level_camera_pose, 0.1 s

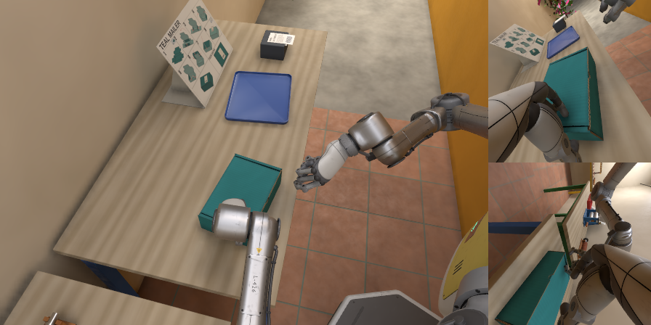R 132 796 584, -69 64 33, -43 0 -90, 29, tips 15 19 122, 16 82 123, 7 47 80, -11 43 71. L -39 875 458, 1 100 -7, 8 -7 -99, 27, tips 15 -20 122, 17 -80 122, 7 -47 80, -11 -43 71. Base. Camera 957, -2 78 62, 100 3 0
R533699396431564533457500410029t500500500i500500500m500500500r500500500 L490719364501600493508493401027t500500500i500500500m500500500r500500500 B500500500

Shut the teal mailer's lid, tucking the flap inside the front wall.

L490718364501600493508493401029t499500500i499496502m500500499
